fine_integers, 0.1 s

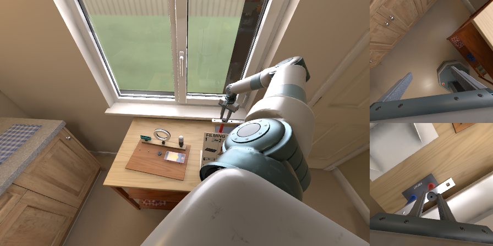R 322 -804 957, 0 0 -100, 99 -12 0, 37. L 464 331 1058, 0 0 -100, 0 -100 0, 128. Base. Head -51 47. Camera 104 -64 1673, 43 -53 -73, -78 -63 0
32233,-80416,95654,23488,20827,46,3670,46351,33105,105791,-31416,2,32,12800,0,0,0,-8917,8141

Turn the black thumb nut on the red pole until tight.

32135,-80424,95702,24211,20003,42,0,46331,33128,105793,-31430,3,31,12800,-2,-7,0,-8903,8144
